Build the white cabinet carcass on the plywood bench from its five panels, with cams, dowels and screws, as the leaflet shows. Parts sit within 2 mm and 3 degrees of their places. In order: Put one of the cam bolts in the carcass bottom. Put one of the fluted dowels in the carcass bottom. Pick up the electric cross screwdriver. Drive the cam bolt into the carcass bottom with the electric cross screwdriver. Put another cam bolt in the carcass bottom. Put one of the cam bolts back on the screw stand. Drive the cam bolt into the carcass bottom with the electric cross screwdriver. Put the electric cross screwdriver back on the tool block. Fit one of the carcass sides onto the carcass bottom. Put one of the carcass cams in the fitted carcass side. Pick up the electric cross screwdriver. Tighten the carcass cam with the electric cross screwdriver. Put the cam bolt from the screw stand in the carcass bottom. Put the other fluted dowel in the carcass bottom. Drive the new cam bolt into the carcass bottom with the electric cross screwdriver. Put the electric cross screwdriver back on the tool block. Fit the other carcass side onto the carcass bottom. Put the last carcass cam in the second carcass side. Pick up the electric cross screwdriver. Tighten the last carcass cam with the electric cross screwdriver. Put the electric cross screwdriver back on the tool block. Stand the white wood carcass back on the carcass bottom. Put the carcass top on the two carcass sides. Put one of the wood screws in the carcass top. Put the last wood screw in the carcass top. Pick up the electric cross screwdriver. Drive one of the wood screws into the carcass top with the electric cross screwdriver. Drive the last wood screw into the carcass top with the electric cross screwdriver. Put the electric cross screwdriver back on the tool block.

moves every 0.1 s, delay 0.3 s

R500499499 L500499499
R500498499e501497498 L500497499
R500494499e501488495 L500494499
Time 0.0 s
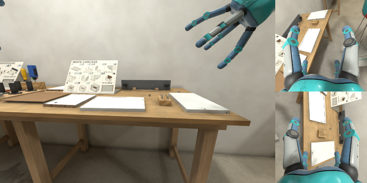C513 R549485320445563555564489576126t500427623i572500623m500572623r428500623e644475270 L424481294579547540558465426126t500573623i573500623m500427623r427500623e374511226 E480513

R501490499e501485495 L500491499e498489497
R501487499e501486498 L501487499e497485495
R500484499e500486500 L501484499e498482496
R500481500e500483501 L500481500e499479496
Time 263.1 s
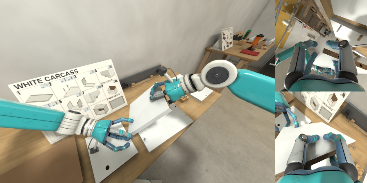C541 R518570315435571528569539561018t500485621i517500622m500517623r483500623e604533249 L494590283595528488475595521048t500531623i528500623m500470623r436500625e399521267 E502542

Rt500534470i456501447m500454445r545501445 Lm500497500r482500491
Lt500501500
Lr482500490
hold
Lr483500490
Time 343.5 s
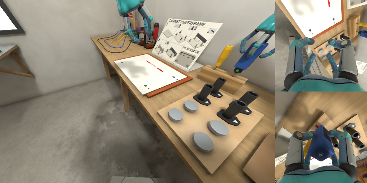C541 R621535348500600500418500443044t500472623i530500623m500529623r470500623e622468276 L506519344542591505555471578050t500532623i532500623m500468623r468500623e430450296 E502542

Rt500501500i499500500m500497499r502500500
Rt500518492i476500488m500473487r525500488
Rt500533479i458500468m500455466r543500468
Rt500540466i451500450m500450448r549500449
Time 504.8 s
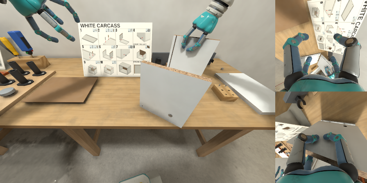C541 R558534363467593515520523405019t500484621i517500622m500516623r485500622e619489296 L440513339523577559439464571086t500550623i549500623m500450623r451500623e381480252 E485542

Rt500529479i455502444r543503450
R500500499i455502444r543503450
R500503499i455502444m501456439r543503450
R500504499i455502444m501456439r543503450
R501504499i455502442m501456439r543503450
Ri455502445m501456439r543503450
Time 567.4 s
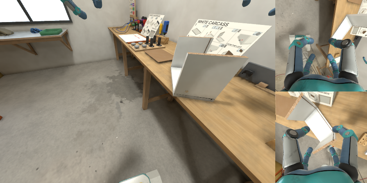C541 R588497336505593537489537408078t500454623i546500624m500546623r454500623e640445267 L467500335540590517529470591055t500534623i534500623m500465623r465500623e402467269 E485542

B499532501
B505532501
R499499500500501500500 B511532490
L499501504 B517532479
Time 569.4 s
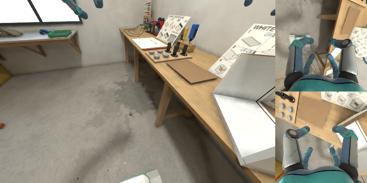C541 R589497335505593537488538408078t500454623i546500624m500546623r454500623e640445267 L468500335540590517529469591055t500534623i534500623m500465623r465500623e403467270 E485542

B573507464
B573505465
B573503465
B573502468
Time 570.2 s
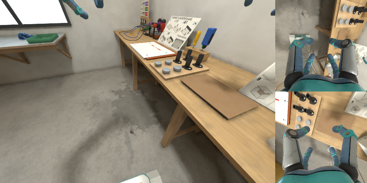C541 R589497335505593537488538408078t500454623i546500624m500546623r454500623e640445266 L468500335540590517529469591055t500534623i534500623m500465623r465500623e403467270 E485542

R499499499 B562496486
R500498499 L500498498 B560496490
B557495495
B554495498
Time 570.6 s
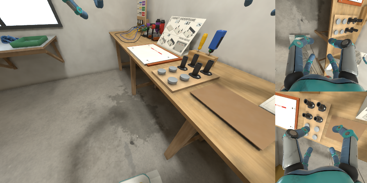C541 R589497335505593537488537408078t500454623i546500624m500546623r454500623e640445266 L468500335540590517529470591055t500534623i534500623m500465623r465500623e403467269 E485542

B549495502
B545495506
B540495507
B535495509
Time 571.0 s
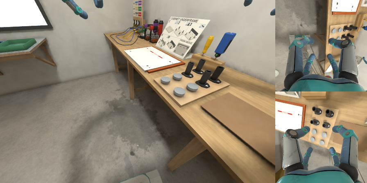C541 R589497335505593537488537408078t500454623i546500624m500546623r454500623e640445266 L468500334540590517529470591055t500534623i534500623m500465623r465500623e403467269 E485542

B531495514
B526495517
B520495517
B515495516
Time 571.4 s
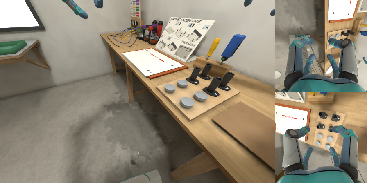C541 R589497335505593537488537408078t500454623i546500624m500546623r454500623e640445266 L468500334540590517529470591055t500534623i534500623m500465623r465500623e403467269 E485542

B510496514
hold
hold
hold
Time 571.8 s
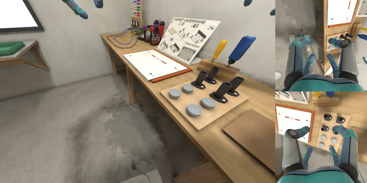C542 R589497335505593537488537408078t500454623i546500624m500546623r454500623e640445266 L468500335540590517529470591055t500534623i534500623m500465623r465500623e403467269 E485542

hold
hold
hold
hold
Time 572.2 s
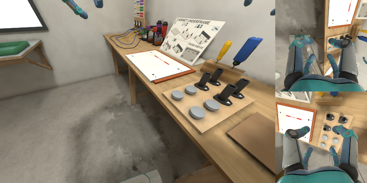C541 R589497335505593537488538408078t500454623i546500624m500546623r454500623e640445267 L468500335540590517529469591055t500534623i534500623m500465623r465500623e403467270 E485542

hold
R507500504499504502500 B500500500
R515502510497509504500
R526505517495514506500
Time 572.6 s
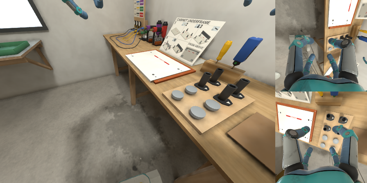C541 R589497336505593537488538408078t500454623i546500624m500546623r454500623e640445267 L468500335540590517529470591055t500534623i534500623m500465623r465500623e403467270 E485542

R535508523493519507500
R539509526492523508500
R540509527492524507500
R541508527492524506500
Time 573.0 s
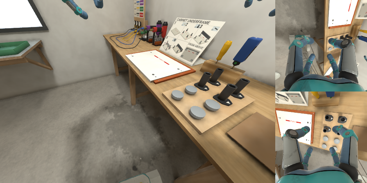C541 R595498340504595532475532409078t500454623i546500624m500546623r454500623e640446268 L468500335540590517529470591055t500534623i534500623m500465623r465500623e403467270 E485542

R542508527491524506500
R542509528491525505500
R541510528492525503500
R536512524493522502500
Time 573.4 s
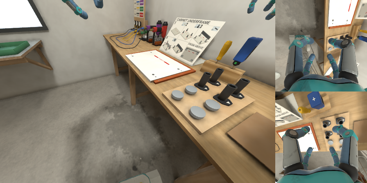C541 R612503352503598518441517421078t500454623i546500624m500546623r454500623e638450275 L468500335540590517529469591055t500534623i534500623m500465623r465500623e403467270 E485542

R530514519494518502500
R520513512496512500500
R511512506498506499500
R505507502
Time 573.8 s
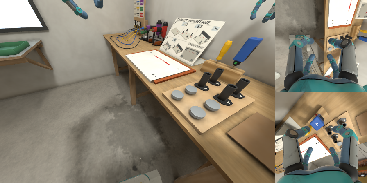C541 R629508364500600504416503445078t500454623i546500624m500546623r454500623e629457289 L468500335540590517529470591055t500534623i534500623m500465623r465500623e403467270 E485542

R503502500500501500500
R501498499
hold
R500499499
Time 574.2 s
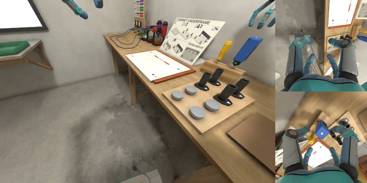C541 R634514368500600500411500455078t500454623i546500624m500546623r454500623e623462296 L468500335540590517529470591055t500534623i534500623m500465623r465500623e403467270 E485542

R500504498501497500500
R499509497501493500500
R499515497500492500500e503503497
R499520497500493500500
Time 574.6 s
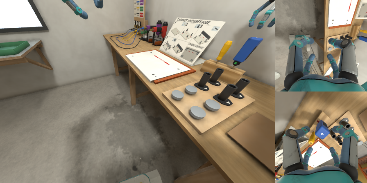C541 R634514368500600500410500456078t500454623i546500624m500546623r454500623e622462296 L468500335540590517529470591055t500534623i534500623m500465623r465500623e403467270 E485542

R499517498
R500512499
R501506499
hold
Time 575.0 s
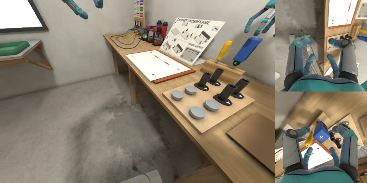C541 R634521367500600500415500447078t500454623i546500624m500546623r454500623e624464295 L468500335540590517529470591055t500534623i534500623m500465623r465500623e403467270 E485542

R500498499
hold
R500499499t500503500i497500500m500497500r503500500
R500503499t500505500i496500500m500495500r505500500
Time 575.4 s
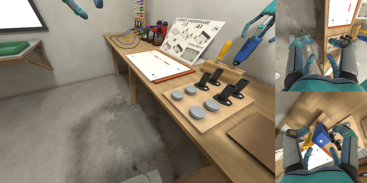C541 R634524367500600500416500446078t500454623i546500624m500546623r454500623e624465295 L468500335540590517529470591055t500534623i534500623m500465623r465500623e403467270 E485542

R500509499t500505500i495500500r505500500
R500515499t500505500i495500500m500495500r505500500
R500519499t500504500i495500500m500496500r505500500
R500517499t500504500i494500499m500494499r506500499
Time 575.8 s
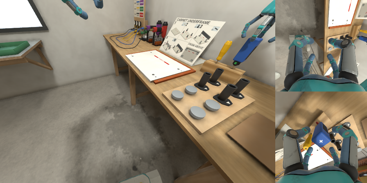C541 R634525367500600500416500446074t500456623i544500624m500544623r456500623e624466295 L468500335540590517529470591055t500534623i534500623m500465623r465500623e403467270 E485542

R501513499t500514497i479500495m500479495r520500495
R501506499t500501500i499500500m500499500r501500500
R500501499r496500501
hold
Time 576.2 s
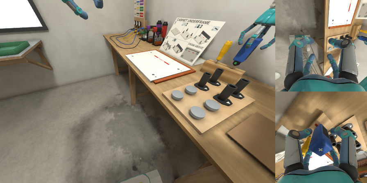C541 R634533367500600500416500446063t500462623i539500624m500538623r462500623e624469295 L468500335540590517529470591055t500534623i534500623m500465623r465500623e403467270 E485542

hold
Rt500503500i496500500m500496500r503500500
Rt500505500r505500500
Ri494500500m500495500
